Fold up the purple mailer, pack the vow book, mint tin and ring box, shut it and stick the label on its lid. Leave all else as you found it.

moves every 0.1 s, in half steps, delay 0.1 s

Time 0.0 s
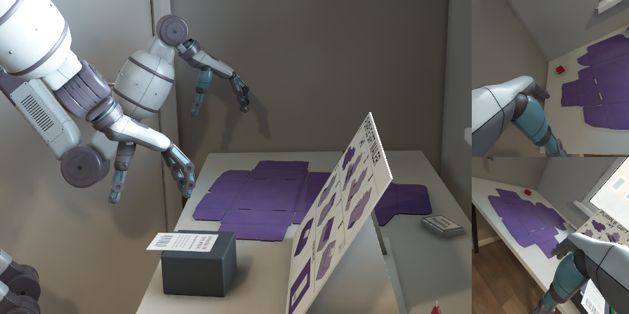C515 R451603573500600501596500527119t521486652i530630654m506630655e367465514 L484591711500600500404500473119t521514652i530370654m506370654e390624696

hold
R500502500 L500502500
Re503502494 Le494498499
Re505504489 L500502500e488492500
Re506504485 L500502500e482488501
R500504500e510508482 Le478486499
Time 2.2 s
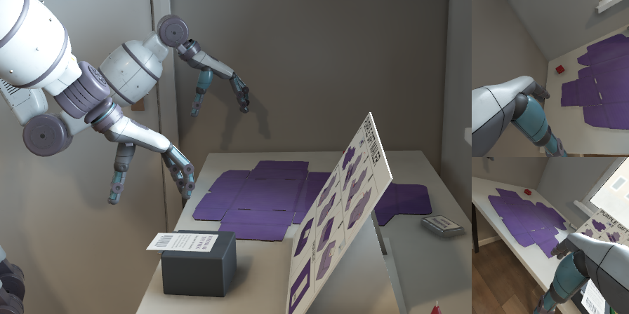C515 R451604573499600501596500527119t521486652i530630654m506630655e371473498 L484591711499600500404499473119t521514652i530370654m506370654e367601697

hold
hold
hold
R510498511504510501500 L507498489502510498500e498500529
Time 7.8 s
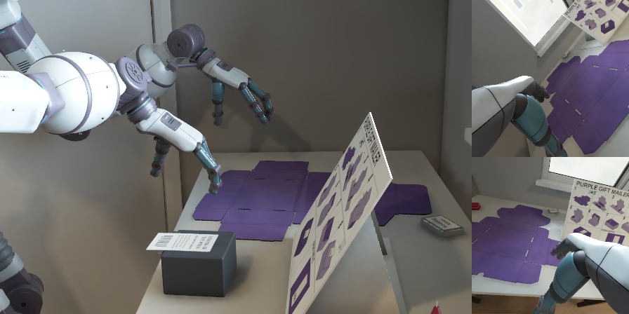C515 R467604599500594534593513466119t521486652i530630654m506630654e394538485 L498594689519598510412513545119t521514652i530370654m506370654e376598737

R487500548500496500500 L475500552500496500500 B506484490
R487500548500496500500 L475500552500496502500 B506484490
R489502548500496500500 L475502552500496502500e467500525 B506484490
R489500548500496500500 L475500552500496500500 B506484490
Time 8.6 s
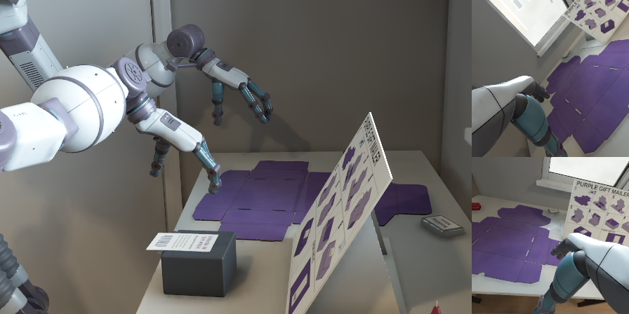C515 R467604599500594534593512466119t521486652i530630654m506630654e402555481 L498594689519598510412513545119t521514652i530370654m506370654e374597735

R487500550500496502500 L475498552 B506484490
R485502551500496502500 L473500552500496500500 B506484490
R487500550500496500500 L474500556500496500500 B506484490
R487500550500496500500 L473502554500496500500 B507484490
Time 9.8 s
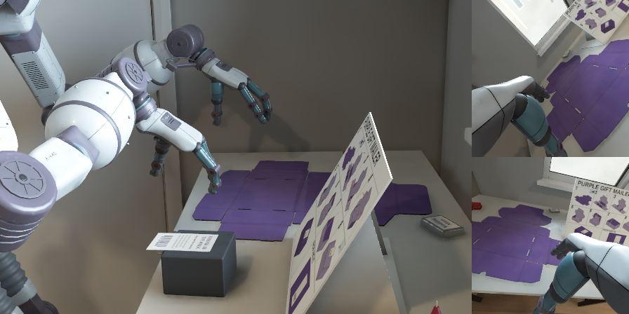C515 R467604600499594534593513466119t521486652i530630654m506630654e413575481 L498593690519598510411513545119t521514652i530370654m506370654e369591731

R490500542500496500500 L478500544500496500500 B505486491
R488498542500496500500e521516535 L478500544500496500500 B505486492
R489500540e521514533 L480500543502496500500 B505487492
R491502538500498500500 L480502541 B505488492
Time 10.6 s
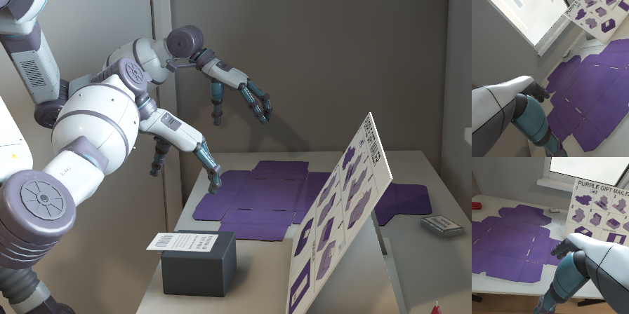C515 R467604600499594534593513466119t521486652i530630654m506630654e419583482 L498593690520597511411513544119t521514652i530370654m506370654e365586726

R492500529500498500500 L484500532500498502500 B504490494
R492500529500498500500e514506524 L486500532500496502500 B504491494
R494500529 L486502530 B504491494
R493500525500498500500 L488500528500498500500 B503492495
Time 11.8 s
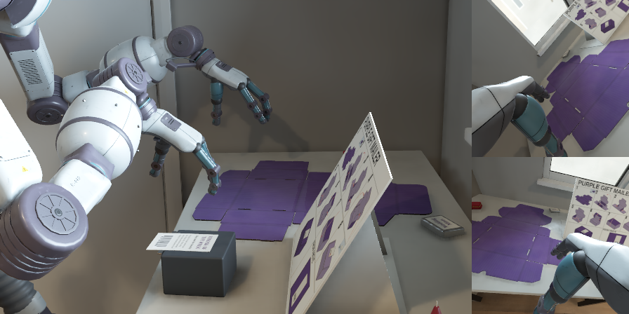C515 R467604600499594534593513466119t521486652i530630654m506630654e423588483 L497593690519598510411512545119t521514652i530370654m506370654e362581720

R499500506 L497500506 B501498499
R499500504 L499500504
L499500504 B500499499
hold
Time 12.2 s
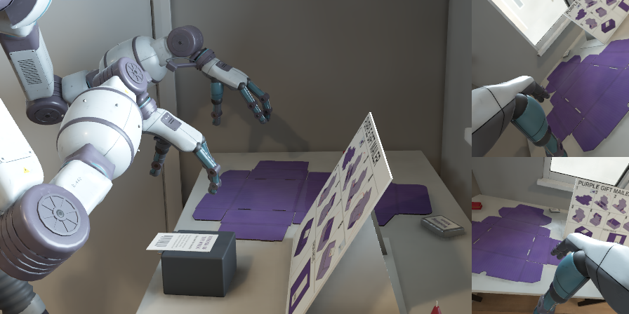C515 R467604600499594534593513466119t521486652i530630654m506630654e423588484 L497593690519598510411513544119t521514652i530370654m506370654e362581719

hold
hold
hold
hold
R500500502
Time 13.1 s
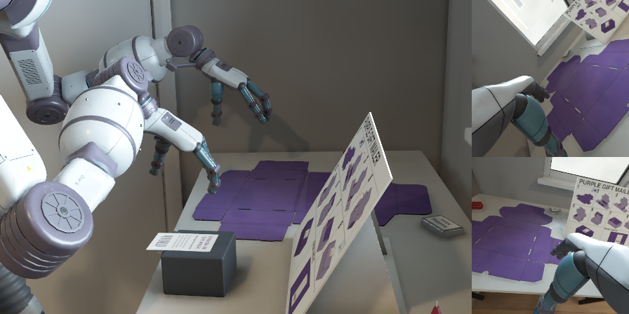C515 R466604602498594535593515466119t521486652i530630654m506630654e425588484 L497593690519598510411512544119t521514652i530370654m506370654e362581719

R493506535503502508500e539480521
R491508540501502510500e548476526
R490508544502502512500e553470531
R488510544502504512500e557464532
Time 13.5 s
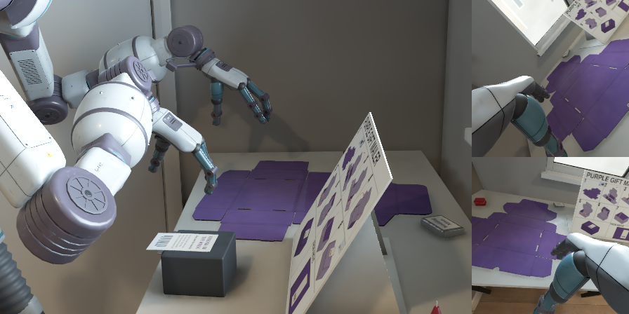C515 R464606610492593536591521465119t521486652i530630654m506630655e433584489 L497593690519598510411512544119t521514652i530370654m506370654e362581719

R488512542500504512500e561458534
R487514540496506513500e566452539
R491514536494508513500e568446541
R492516529491510511500e566440541
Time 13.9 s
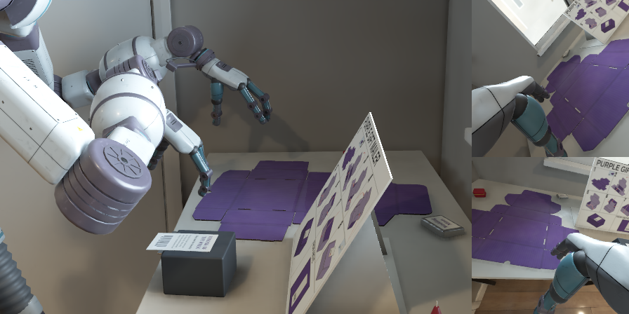C515 R461609619486593535588528461119t521486652i530630654m506630654e446575497 L497593690519598511411512544119t521514652i530370654m506370654e362581719

R493520523490512512500e565436543
R498518516489514508500e563430544
R503520508487514506500e559428544
R508518499484516504500e555426545
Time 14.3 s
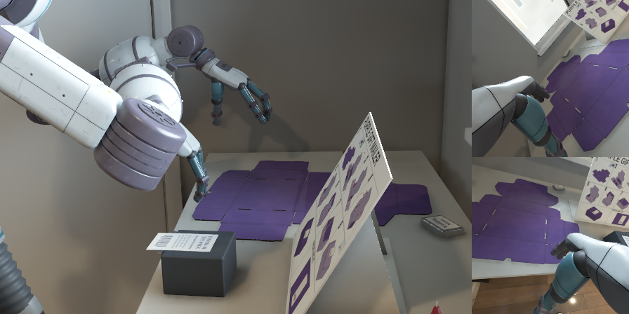C515 R460613623483594530581531450119t521486652i530630654m506630654e460562506 L497593690519598511411512544119t521514652i530370654m506370654e362581719

R511516492482518503500e551424545
R516514486482520501500e545422546
R522510481482520499500e540424543
R525506478481520497500e534428542
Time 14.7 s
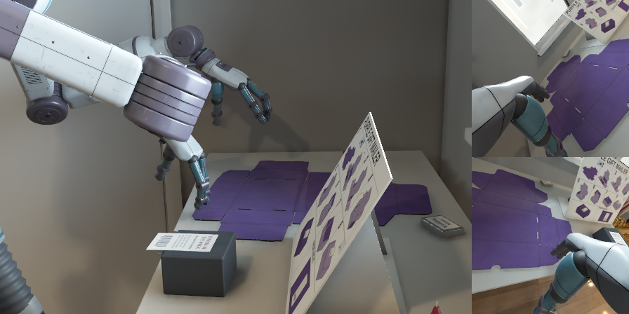C515 R463617620486597520573524436119t521486652i530630654m506630654e470546516 L497593690519598510411512544119t521514652i530370654m506370654e362581719

R525506474483520494500e528434539
R527502474485518494500e523438533
R525500476487516494500e519446532
R523496479487516494500e514454528
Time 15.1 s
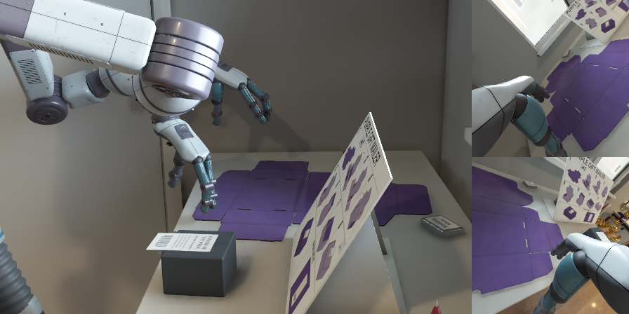C515 R469619614492599510563513423119t521486652i530630654m506630654e477531523 L497593690519598510411512544119t521514652i530370654m506370654e362581719

R522496481489514493500e511462523
R516496486491510495500e508470517
R511498490495506497500e506482511
R507498495e503488506
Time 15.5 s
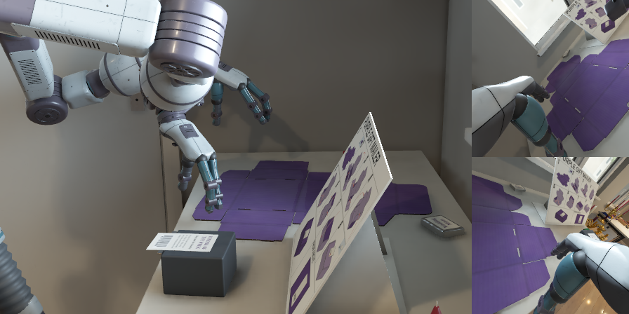C515 R473618610497600504556505417119t521486652i530630654m506630654e479523528 L497594690519598510411512544119t521514652i530370654m506370654e362581719

hold
R500500500498500500500
hold
hold
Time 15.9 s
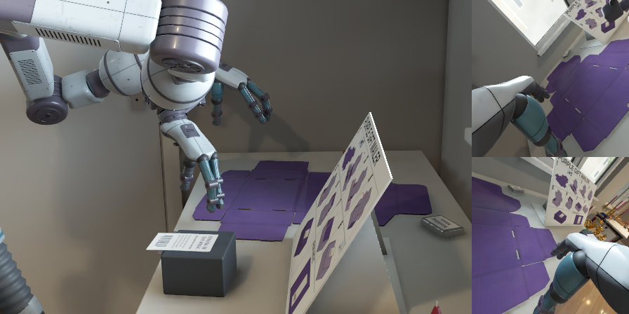C515 R474618610498600503556504417119t521486652i530630654m506630654e479521529 L497593690519598510411512544119t521514652i530370654m506370654e362581719

hold
L502502500
L504508501503504504500e510504497
L509516505505508505500e519506493
R500500500 L513524506505510507500e527510492
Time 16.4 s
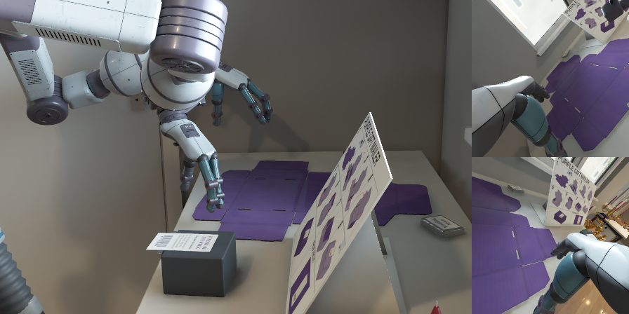C515 R474618610498600503556503417119t521486652i530630654m506630654e479521529 L498594690518598511412511546119t521514652i530370654m506370654e363581719

L515530506506514511500e535512489
L519534503506518513500e545514488
L523532503508522513500e553512487
L522542499508526515500e556514484
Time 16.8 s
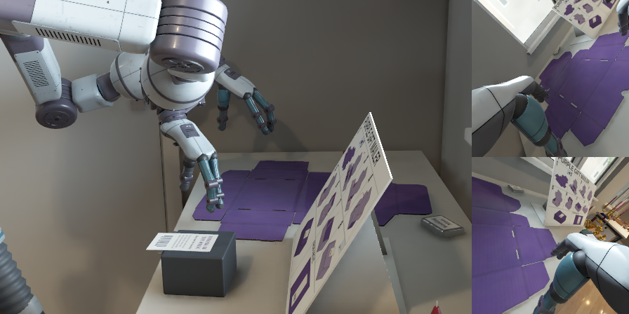C515 R474618610498600503556503417119t521486652i530630654m506630654e479521529 L501600691512598513416503555119t521514652i530370654m506370654e370584716

L526536496508530515500e564510481
L527534494506534515500e568508480
L527530492504536516500e572506480
L527528488504538516500e572504480
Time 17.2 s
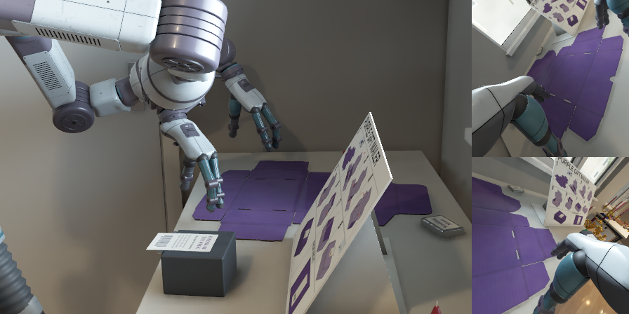C515 R474618610498600503556503417119t521486652i530630654m506630654e479521529 L506608691505598517431491572119t521514652i530370654m506370654e383586713

L528520486504540514500e574500480
L528514486502540512500e572498480
L526510484499538510500e568496480
L524504484497536508500e562492481
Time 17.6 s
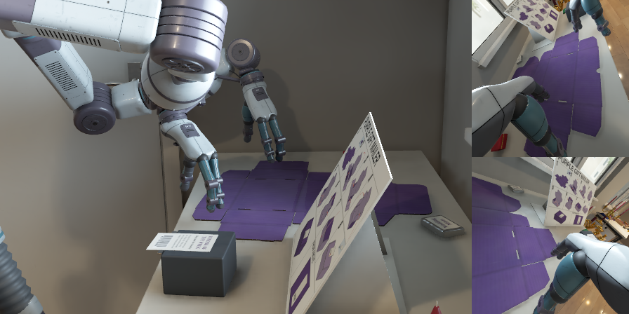C515 R474618610498600503556503417119t521486652i530630654m506630654e479521529 L511613688500598519457483589119t521514652i530370654m506370654e399587708

L522500485497534506500e556490482
L520500487499530506500e550490485
L516500488499524504500e541490488
L513496492499520504500e531492492
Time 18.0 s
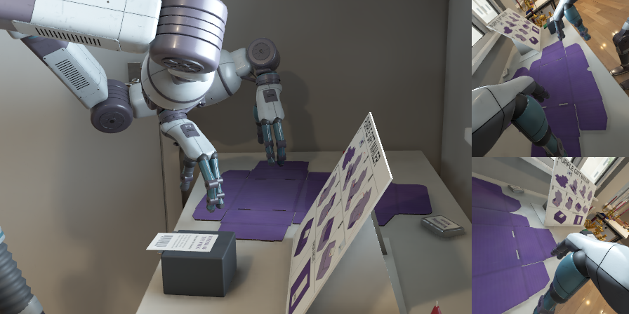C515 R474618610498600503556503417119t521486652i530630654m506630654e479521529 L516614685499599517482483597119t521514652i530370654m506370654e411585704

L509496495498514502500
L506500497498508502500
hold
L500498500
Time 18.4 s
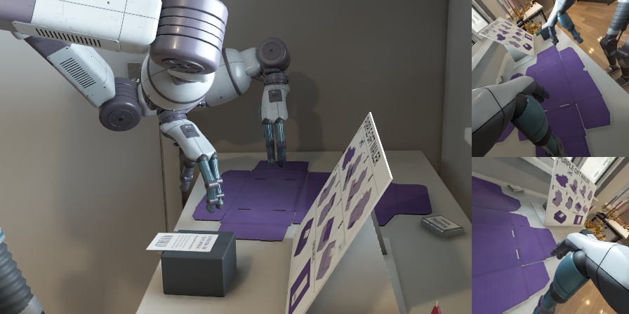C515 R474618610498600503556503417119t521486652i530630654m506630654e479521529 L518614684499599516494484599119t521514652i530370654m506370654e416583703

hold
hold
hold
Lt521489503i501491497m500496500
Lt559453496i503475487m500480496
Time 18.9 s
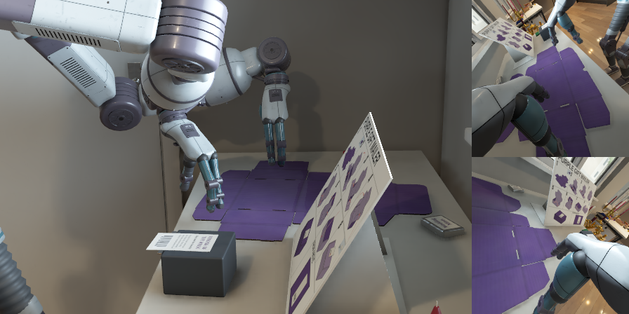C515 R474618610498600503556503417119t521486652i530630654m506630654e479521529 L518614684499599516494484599119t522513652i530370653m506370654e416583703

Lt573416475i505466479m500464489
Lt546394450i507460469m500453478
Lt495402444m501467480
Lt474438462i503486485m501483487
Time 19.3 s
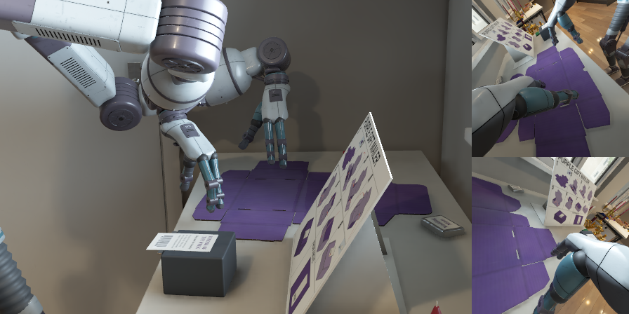C515 R474618610498600503556503417119t521486652i530630654m506630654e479521529 L518614684499599516494484599068t601416619i536331630m506324639e416583703

Lt481477487i500498498m500491491
Lt491496500i499509508m500498498
Lt501502502i498535517m500522514
Lt504504503i497560511m500556519
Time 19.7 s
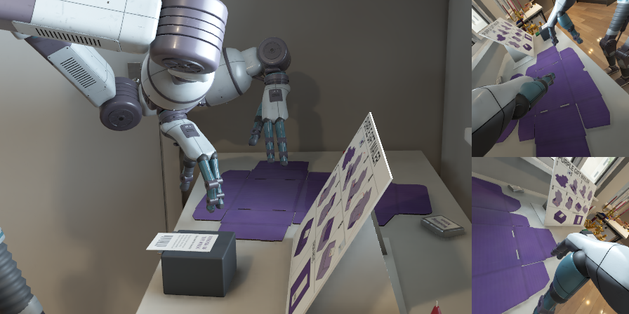C515 R474618610498600503556503417119t521486652i530630654m506630654e479521529 L518614684499599516494484599033t577376595i537332629m506314630e416583703

Lt506506503i497560496m500566507
Lt506504501m500552494
Lt503502500m500527492
Lt501501501i500503498m500512496
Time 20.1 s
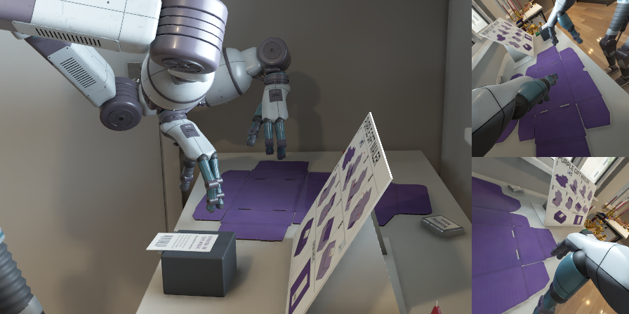C515 R474618610498600503556503417119t521486652i530630654m506630654e479521529 L518614684499599516494484599000t583381597i533398631m506388640e416583703

Lt500501501
Lt500501501
Rt521511503i501509497m500504500
Rt559547496i503525488m500520496
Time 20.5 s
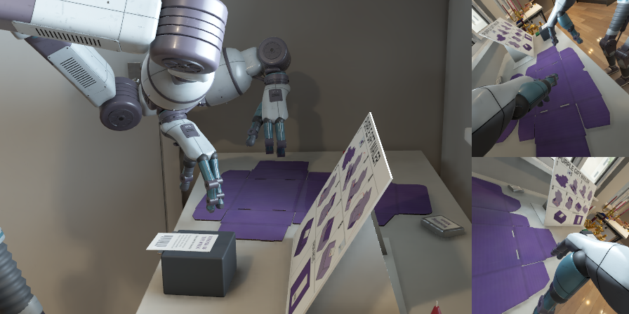C515 R474618610498600503556503417119t522487652i530630653m506630655e479521529 L518614684499599516494484599000t583382598i533399630m506395638e416583703

Rt573583475i505534479m500536489
Rt547606450i507538469m500547478
Rt496598444i505524479m501532482
Rt473562463m501517486
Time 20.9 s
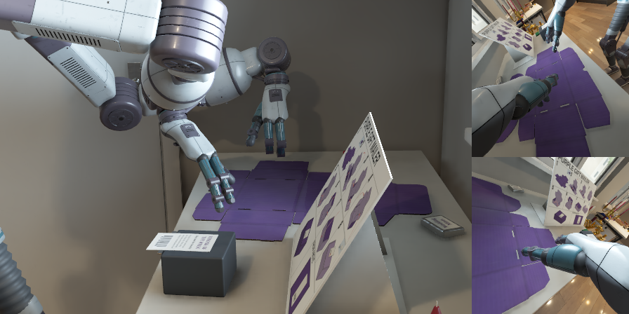C515 R474618610498600503556503417070t602583618i536671627m506676639e479521529 L518614684499599516494484599000t583382598i533399630m506395638e416583703

Rt481523488i500503497m500509491
Rt492505498i499491507m500502498
Rt501499501i497464518m500478514
Rt503496503i496439513m500443519
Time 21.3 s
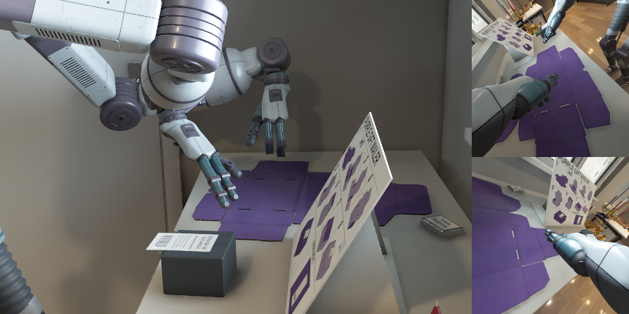C515 R474618610498600503556503417034t578624594i537670627m506686630e479521529 L518614684499599516494484599000t583382598i533399630m506395638e416583703

Rt503495504i497442501m501431506
Rt503497502i499462491m501447493
Rt504497500
Rt502498501m500491496
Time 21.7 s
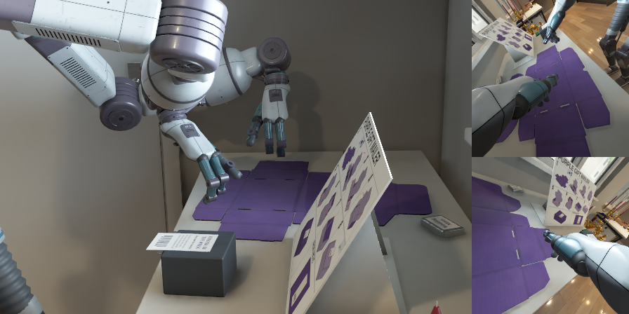C515 R474618610498600503556503417000t582620597i533603631m507610640e479521529 L518614684499599516494484599000t583382598i533399630m506395638e416583703

Rt501498501
R500502500 L500504500
R500516500 L500522500e491496511
R498532500 L498546502e485490520
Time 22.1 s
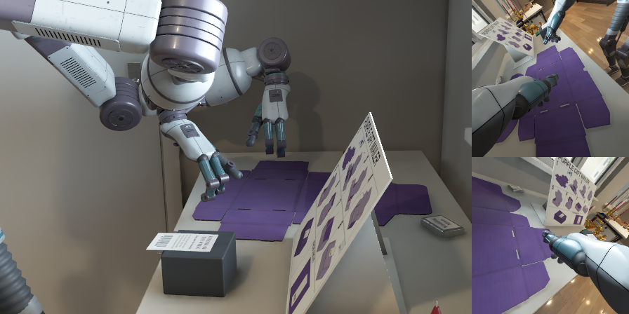C515 R474618610498600503556503417000t583618598i533601630m507606638e479521529 L518614683499599516494484599000t583382598i533399630m506395638e416583703

R496544501 L499560504e484498512
R498544500502500498500 L501562504502500498500
R498538500 L498552502
R500524500 L498534502504500499500
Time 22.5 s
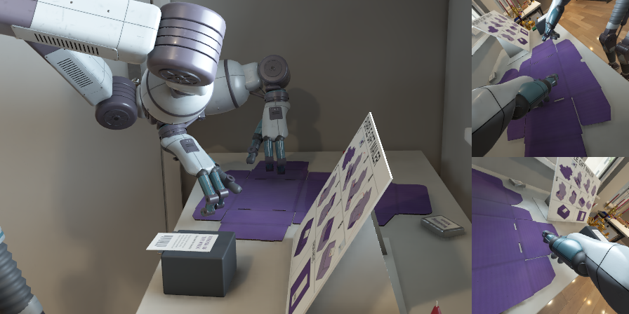C515 R473628610498600503556504417000t583618598i533601630m507606638e478526530 L518627684499599517494483598000t583382598i533399630m506395638e413583705

R500516500 L498524502506500499500
R498514498 L496528503508500499500
R500514500 L495536507510500501500
R502514502 L495542509510500503500m501498503
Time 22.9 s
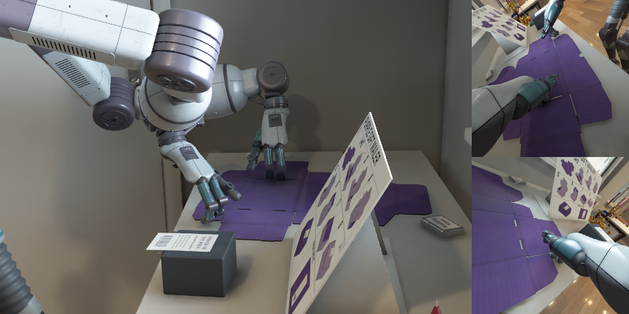C515 R473631609498600503556504417000t583618598i533601630m507606638e477529531 L518630684501598519493481598000t583382598i533399630m506397634e412584705

R505510503 L495542509
Lm501499505
hold
Lm501499506
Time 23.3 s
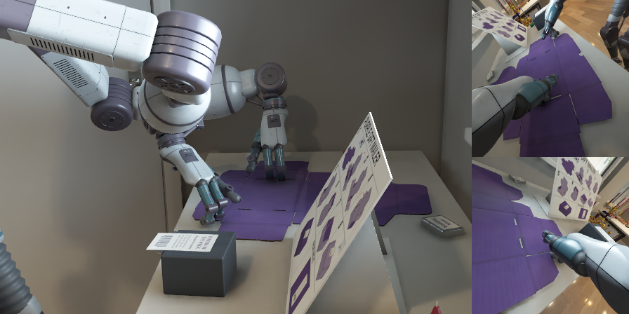C515 R473632609499600503556503417000t583618598i533601630m507606636e477530531 L518631684502598517493483598000t583382598i533399630m506396633e411584705

R505504505m499499502 L495538509515500508500m501499507
R506504511m499499503 Lm501498508
R507502519e496516501
R509502523e492524499 L495538509m501497509
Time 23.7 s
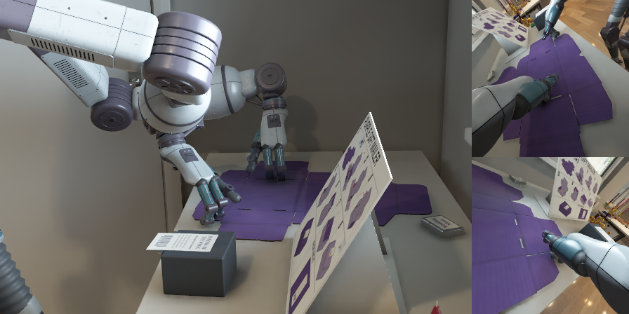C515 R473632610499600502556503417000t583618598i533601630m506606636e477530532 L518631684502598517492483598000t583382598i533399630m506397633e411584705

R511504521e492524497 Lm501497510
R508502515m501500502e495514497 Lm502496510
R505500509 Lm502495511
R507488509 Lm502493511
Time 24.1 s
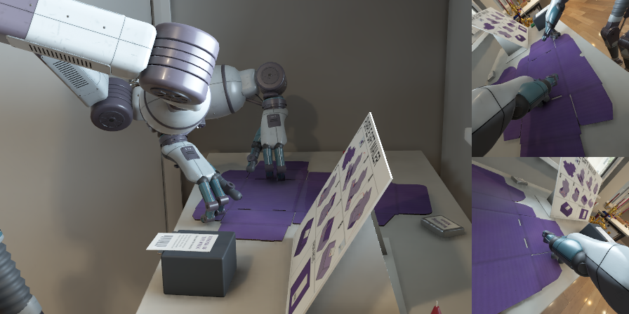C515 R473631613499600502555503417000t583618598i533601630m506606638e475535532 L518630684502598517492483598000t583382598i533399630m507398635e411584705

R508474511 Lm501493510
R508460517m501498500
R510452525e502492502 Lm501492509
R513452535m502496499e497510506
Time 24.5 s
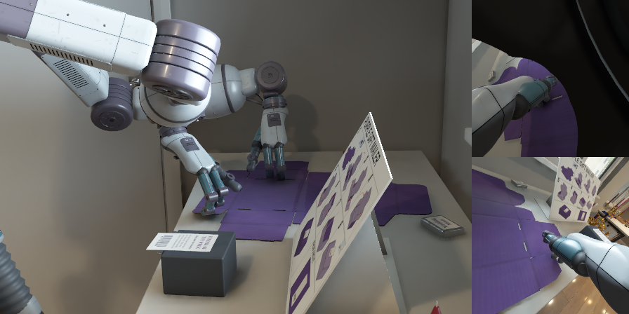C515 R473625614499600503555504417000t583618598i533601630m506608639e476533532 L518630684502598517492483598000t583382598i533399630m507398637e411584705

R514460544m502495498e492524513 Lm501491508
R518470554m502494498e489532524
R519480560e484536532 Lm501490508
R517494562m502494501e483540539
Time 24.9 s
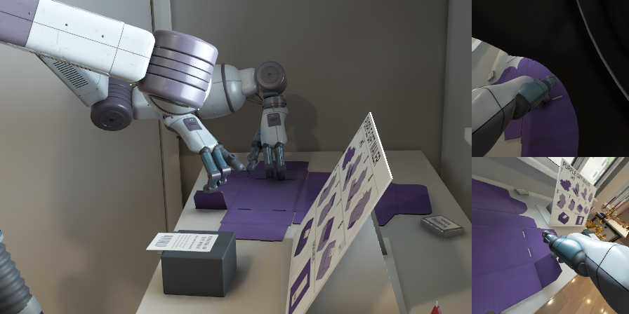C515 R475616622499600503555503416000t583618598i533601630m506607636e475537535 L518630684502598518492482598000t583382598i533399630m507397637e411584705

R517508564m502495502e484530545 Lm501490508
R515524563502498502500e484530545
R512534559m500499505e480536543 Lm501490508
R509546551m500501506e475546536
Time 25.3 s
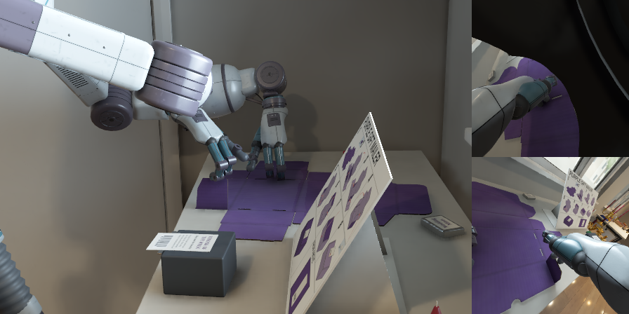C515 R478616634499600501556502417000t583618598i533601630m509600634e471542545 L518630684502598517492483598000t583382598i533399630m507396637e411584705

R514542544m499502502e472546530
R511544535m499503500e469548523
R510544527m498503499e470548514 Lm500490508
R509538519e475540510
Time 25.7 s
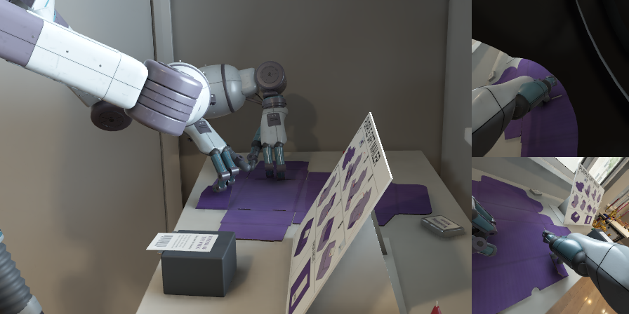C515 R479624642498600502556503417000t583618598i533600630m508604638e465552552 L518630684502598517492483598000t583382598i533399630m507396637e411584705

R508530511m499502499e482528504
R505520507e490514501
Re496506499
R505508503
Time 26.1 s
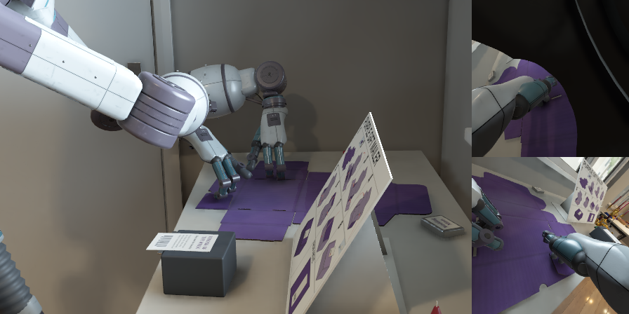C515 R479629644499600503556503417000t583618598i533600630m506606636e461558554 L518630684502598517492483598000t583382598i533399630m507395637e411584705

Rm500500501
hold
Rm500500502
R504504501
R504488499m501500502e511486494
R505468495e525462490
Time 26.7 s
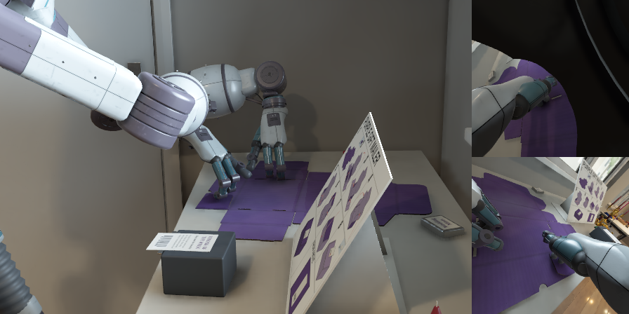C515 R479628644499600503556503417000t583618598i533600630m506605638e461558554 L518630684502598517492483598000t583382598i533399630m507395637e411584705

R512440484e542432482
R518424473e548416469
R534430455e544426451
R550446436m500499499e533444433
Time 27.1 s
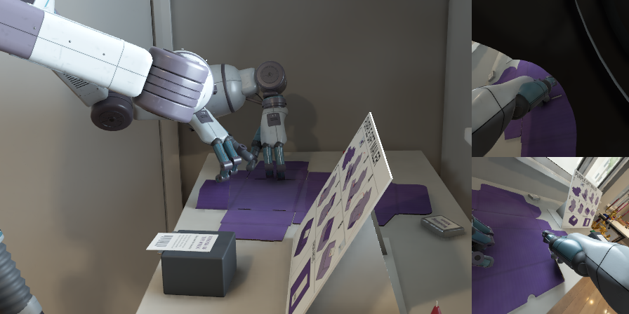C515 R481615639500600504556503417000t583618598i533600630m507606638e469546550 L518630685502598517493483598000t583382598i533399630m507395637e411584705

R562464427e526460424
R572480425e522462424
R577504431e521448436
R582522438e515454447
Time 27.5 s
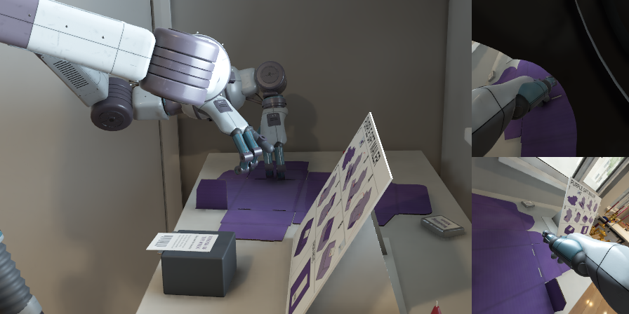C515 R494608623499600504556504417000t583618598i533600630m507605637e475536535 L518630684502598517493483598000t583382598i533399630m507396637e411584705

R585532444e505476453
R585540442e500496458
R585540442e498498460 Lm501489508
R583542444e499502466
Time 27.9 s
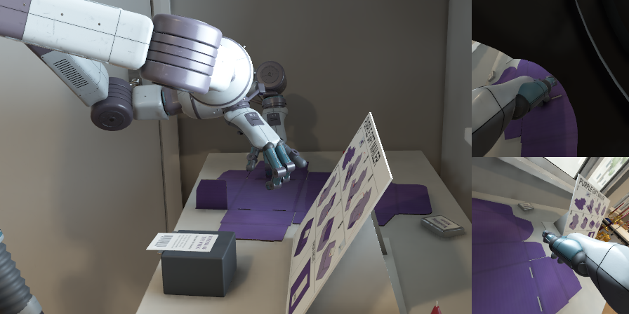C515 R512614610498600503556504417000t583618598i533600630m507605637e477530525 L518630685502598517493483598000t583382598i533399630m507395637e411584705

R576544451e496506472
R563548461
R541550478e489530491
R517554494e488540500
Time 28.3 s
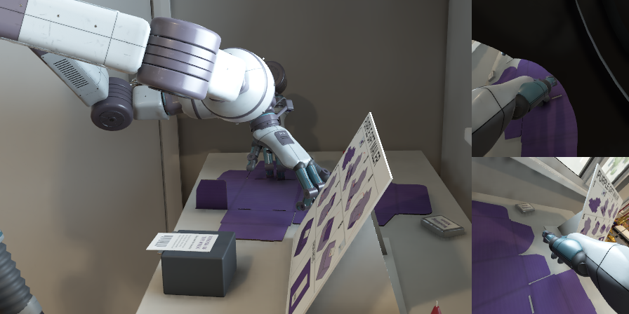C515 R526622600498600503556504417000t583618598i533600630m507605637e476531519 L518630685502598518492483598000t583382598i533399630m507395637e411584705

R504544501 Lm500489508
R505528503
R505522503
R503522504
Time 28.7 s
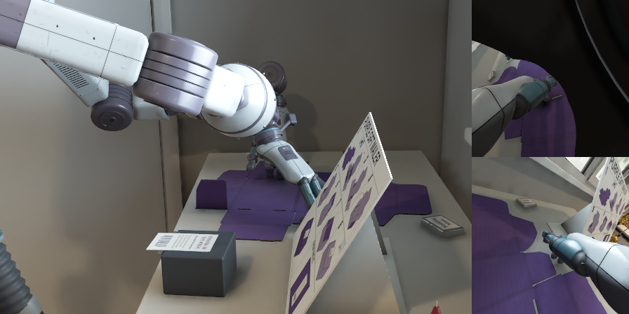C515 R527630599498600503556504417000t583618598i533600630m507605637e475537520 L518630685502598517492483598000t583382598i533399630m507395637e411584705

R503516504
hold
Lm500489508
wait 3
R505508503
R507510505m499501500
